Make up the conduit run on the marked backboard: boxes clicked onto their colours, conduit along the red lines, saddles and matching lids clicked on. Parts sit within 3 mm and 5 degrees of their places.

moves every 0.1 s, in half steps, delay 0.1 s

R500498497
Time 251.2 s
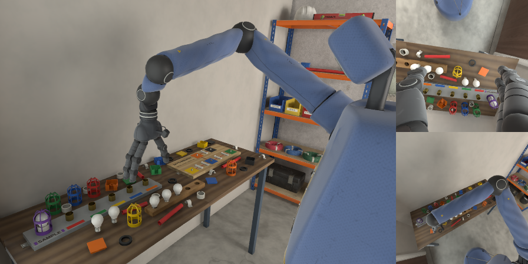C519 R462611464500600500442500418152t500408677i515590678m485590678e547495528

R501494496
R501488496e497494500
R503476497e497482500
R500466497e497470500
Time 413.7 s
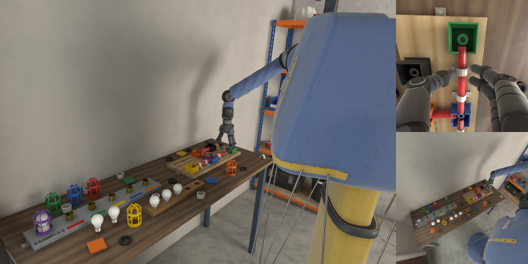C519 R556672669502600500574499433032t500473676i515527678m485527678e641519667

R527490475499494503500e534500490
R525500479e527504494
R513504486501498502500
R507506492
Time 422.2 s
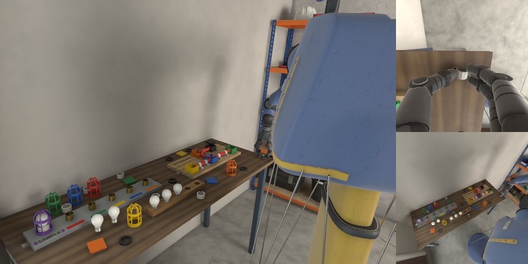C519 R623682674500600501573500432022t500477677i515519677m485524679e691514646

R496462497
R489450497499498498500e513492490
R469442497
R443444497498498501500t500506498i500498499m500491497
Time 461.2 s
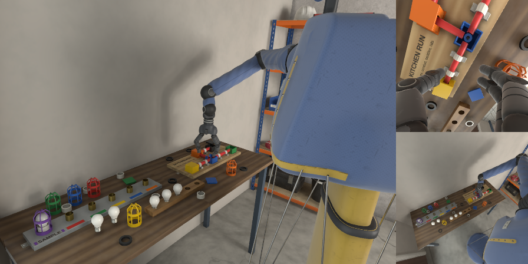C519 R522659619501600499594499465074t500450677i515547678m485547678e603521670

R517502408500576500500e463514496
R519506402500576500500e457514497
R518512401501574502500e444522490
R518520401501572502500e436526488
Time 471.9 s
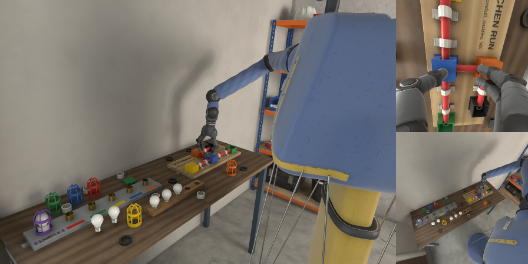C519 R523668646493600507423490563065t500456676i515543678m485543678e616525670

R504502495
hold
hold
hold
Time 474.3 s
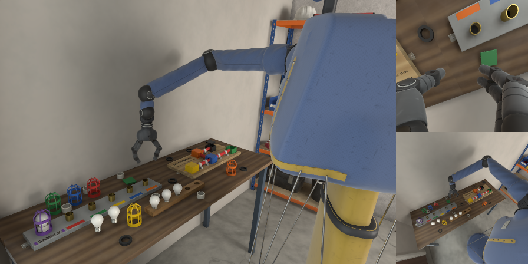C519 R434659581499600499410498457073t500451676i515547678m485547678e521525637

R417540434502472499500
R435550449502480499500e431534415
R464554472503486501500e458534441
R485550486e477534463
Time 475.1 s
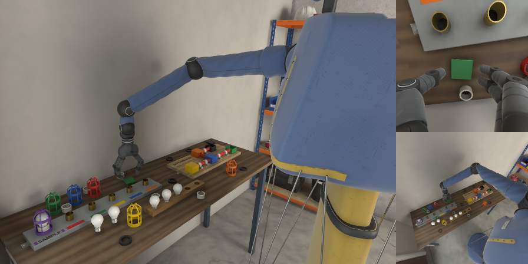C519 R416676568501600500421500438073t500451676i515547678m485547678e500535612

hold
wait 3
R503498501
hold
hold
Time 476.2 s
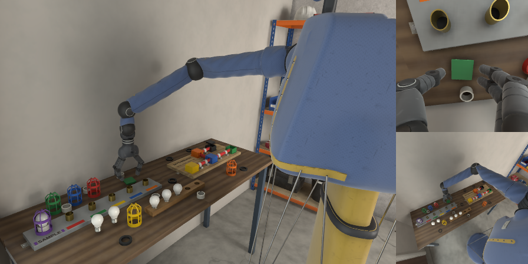C519 R416678569500600500421500438073t500451676i515547678m485547678e500536613

R500526500
R503522498
R503514498
R502506499
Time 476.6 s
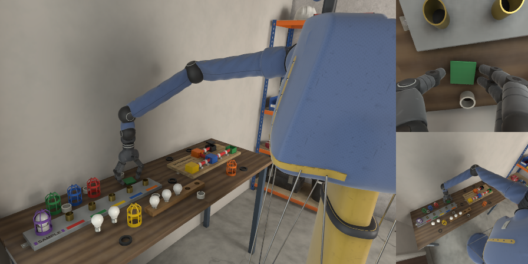C519 R416684569500600500422500438073t500451676i515547678m485547678e500540611

hold
hold
R502498499t500508500i500492500m500492500
Rt500512500i500488500m500488500
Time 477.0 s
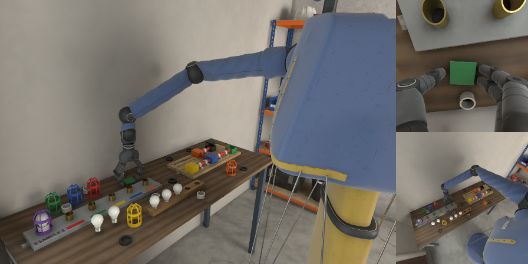C519 R416684569499600500422499438073t500451676i515547678m485547678e500541611

R502496499t500512500m500488500
Rt500502500i500499500m500499500
Rt500504499i500498500m500498500
Rt500507498i500495499m500496499
Rt500508498i500494499m500494499
Rt500508499i500493499m500493499
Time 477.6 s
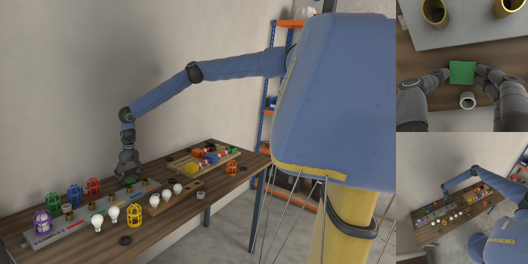C519 R416684569500600500422500438054t500462676i515538678m485538678e500541611

hold
Rm500493499
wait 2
R503488496
R503476496
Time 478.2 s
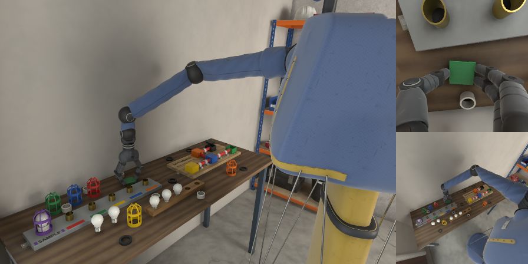C519 R416684569500600500422500438053t500462676i515537678m485537678e500541611

R504458500e503476510
R509444504e503466514
R520432512
R535426522500498500500
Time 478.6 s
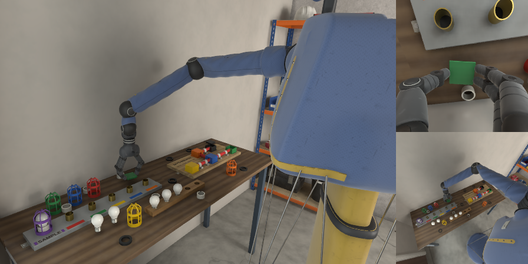C519 R417675570499600500422500438053t500462676i515537678m485537678e501535614

R557434539500498500500
R573444553499498503500
R591462568501498502500e579468584
R602472576500496500500e586472583
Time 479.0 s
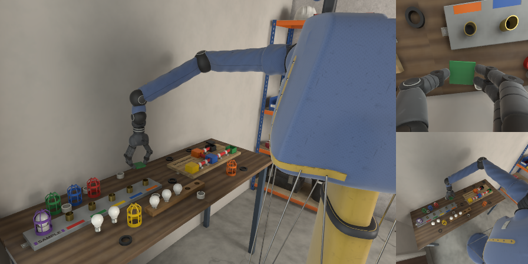C519 R430662579497600500423498437053t500462676i515537678m485537678e512527628

R609484579500496500500e597484583
R609492579500496500500e601492578
R608498582501496502500e608494574
R610500581501496502500e613492570
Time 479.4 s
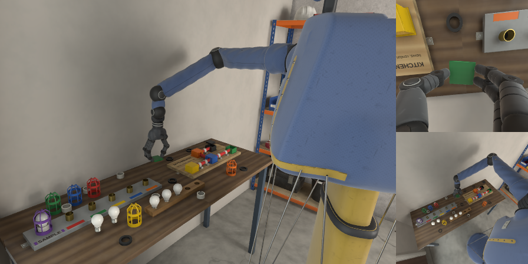C519 R452660596496600501425497434053t500462676i515537678m485537678e532522646

R608498582501496502500
R607496580499496503500
R611496582499496503500
R610496581501496502500e629494546
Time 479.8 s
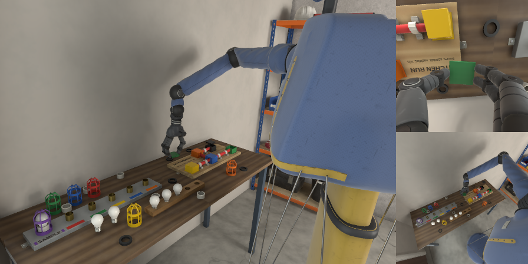C519 R475660614493600500427496432053t500462676i515537678m485537678e558520660

R608498582501496502500e629496538
R607498580501496502500e632498531
R610498581501496502500e641500526
R607496580501496502500e639500518
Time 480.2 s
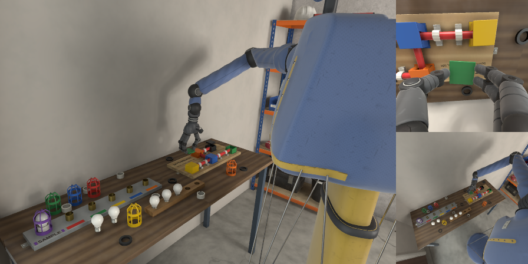C519 R497660631492600501429495430053t500462676i515537678m485537678e587519668

R610496581501496502500e639498511
R610498581501496502500
R610498581499496503500
R610498581499496503500
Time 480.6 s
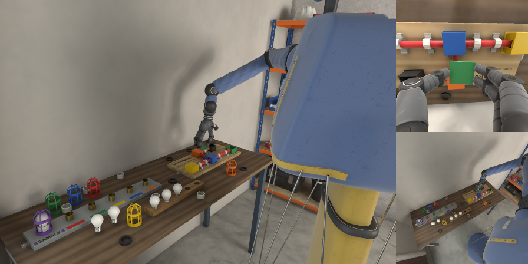C519 R520660648490599500431493428053t500462676i515537678m485537678e617519670

R610496581502496503500
R610496581501496502500
R606498578501496502500e611506472
R602500576
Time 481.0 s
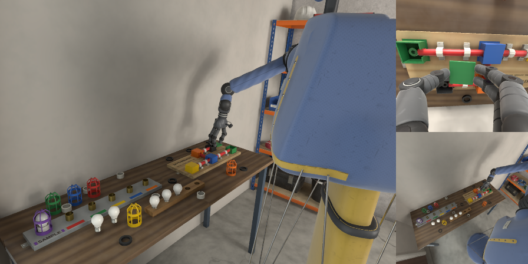C519 R543660665487599500434491425053t500462676i515537678m485537678e645520666

R593502567501498502500
R583504559
R565506546
R552510535e532504487
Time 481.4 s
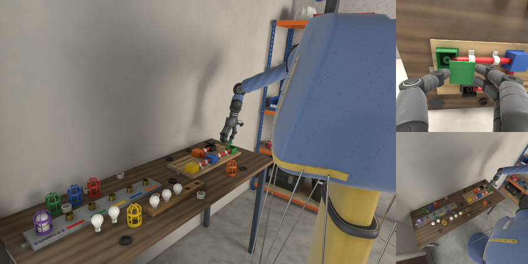C519 R561661679486599500435491424053t500462676i515537678m485537678e664520660

R533516523
R520522512
R507522501
R502518499
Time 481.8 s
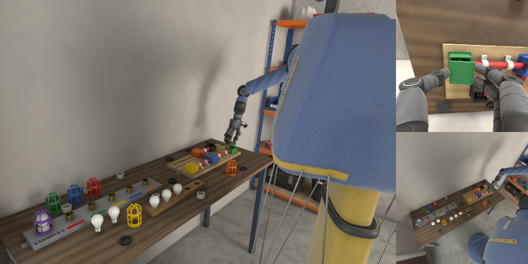C519 R568665684486599500435491425053t500462676i515537678m485537678e668520658

R501508497
R501500497501498502500
hold
hold
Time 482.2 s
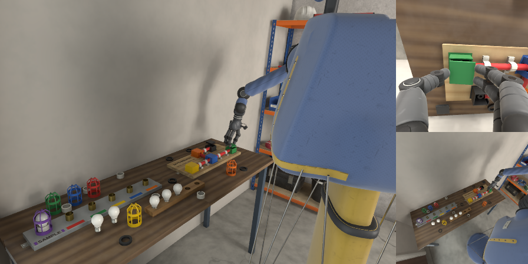C519 R568668684486599500436491424053t500462676i515537678m485537678e667520659

hold
hold
R501498497
R500498496
hold
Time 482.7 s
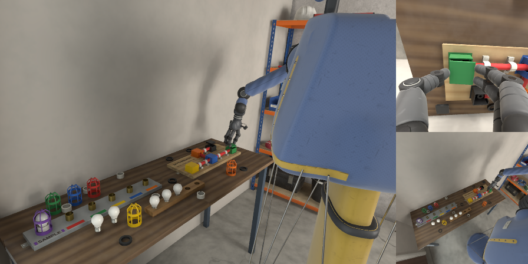C519 R568668684486599500436491424053t500462676i515537678m485537678e667520659

hold
hold
R501500497
R501504497500498500500
R501506497
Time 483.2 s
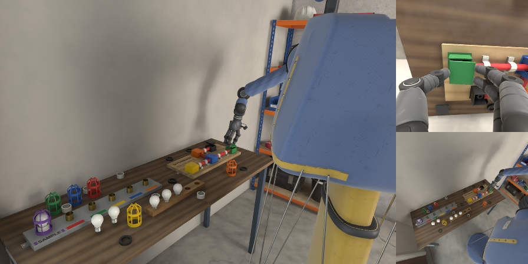C519 R567668683486599500436491424053t500462676i515537678m485537678e666520659

R501504497
R503502494
R507500492499500498500
R506498494495500491500
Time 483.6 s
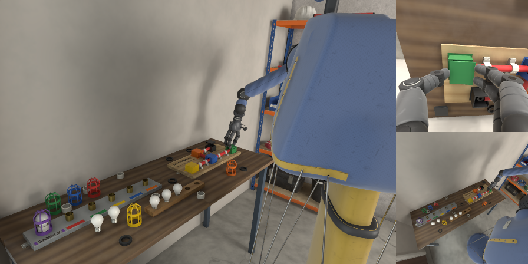C519 R567670683486599500436491423053t500462676i515537678m485537678e665520659

R500498500490500487500
R502500503492500491500
R505500504497500495500
R504500500506500494500
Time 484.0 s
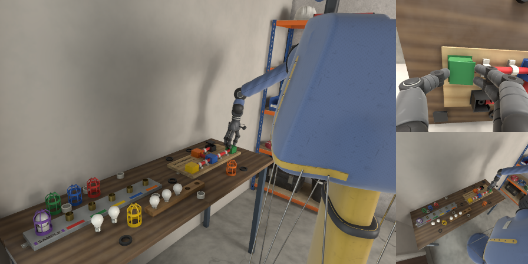C519 R568670683492600495436491424053t500462677i515537678m485537678e660520661

R503500496511500491500
R499502494509500492500
R497504495506500494500
R500504496
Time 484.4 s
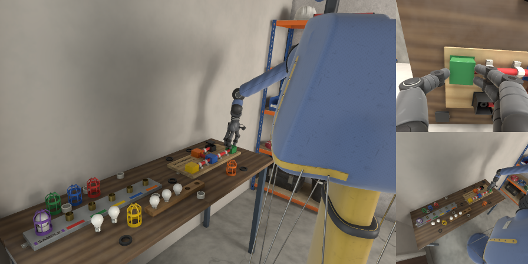C519 R568671684496600500436498424053t500462677i515537678m485537678e657520663

hold
R503498496
hold
Rt500506499i500496500m500496500
R501500497t500502500i500499500m500499500
Rt500499500i500501500m500501500
Rt500498500i500502500m500502500
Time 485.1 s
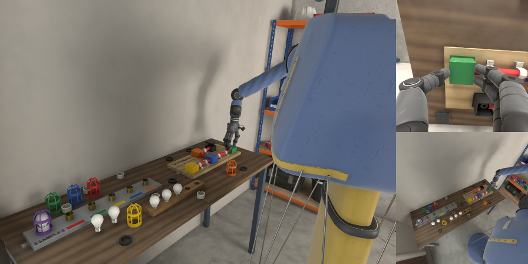C519 R568672684498600501436500423054t500461677i515538678m485538678e655520663

R503496496t500497500i500503500m500503500
R503486496t500496500i500504500m500504500
R499474494t500495500i500504500m500504500
R488474484498500501500t500497500
